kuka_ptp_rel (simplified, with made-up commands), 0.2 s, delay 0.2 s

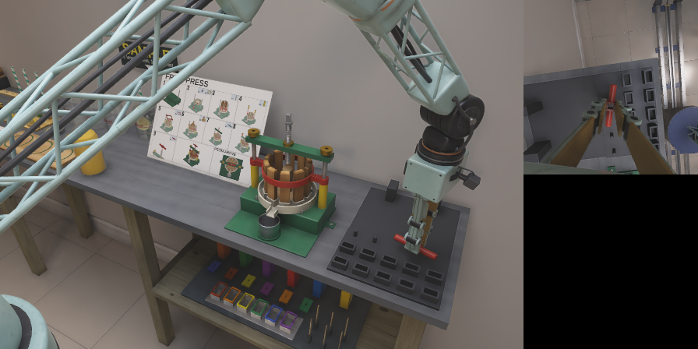R joints 38 53 83 0 44 68, 743 -554 59, 0 0 -100, -96 27 0, 22. Torso joints 152. Camera -55 -586 737, 72 41 -56, 48 -88 -2

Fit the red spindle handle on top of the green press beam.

PTP_REL {A1 -0.98, A2 -3.09, A3 0.85, A4 -0.10, A5 2.13, A6 0.13}
GRIP(16.2)
